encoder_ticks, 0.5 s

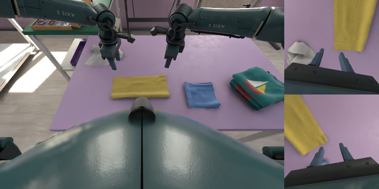R joints 93 29 -102 87 -96 75 -18, 543 -126 922, 18 -1 -98, 96 -21 17, 50. L joints 107 23 -124 86 -76 62 -46, 529 125 920, 10 0 -100, -97 21 -10, 50. Torso joints 394. Base. Head 0 57. Camera 99 0 1308, 54 0 -84, 0 -100 0
3103,2379,892,3039,954,2900,1838,50,3271,2312,637,3029,1187,2757,1527,50,394,0,0,2048,2047,2700

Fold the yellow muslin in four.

3103,2371,893,3030,958,2909,1865,61,3275,2320,637,3051,1179,2755,1507,60,394,0,0,2048,2047,2699
